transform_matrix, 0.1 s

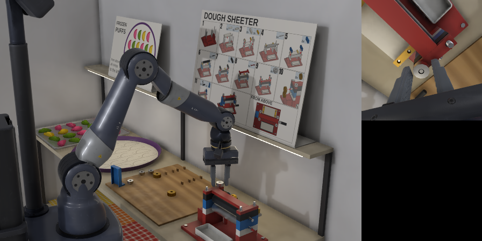R 529 -19 960, 0 0 -100, -95 30 0, 34. Base. Camera -227 -1352 1669, 40 87 -31, 91 -42 0
matrix: -0.299 -0.954 0.000 0.529 -0.954 0.299 0.002 -0.019 -0.002 0.001 -1.000 0.960; gripper: 0.034
base: 0.000 0.000 0.000

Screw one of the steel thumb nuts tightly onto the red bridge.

matrix: -0.296 -0.955 0.000 0.529 -0.955 0.296 0.003 -0.019 -0.002 0.001 -1.000 0.959
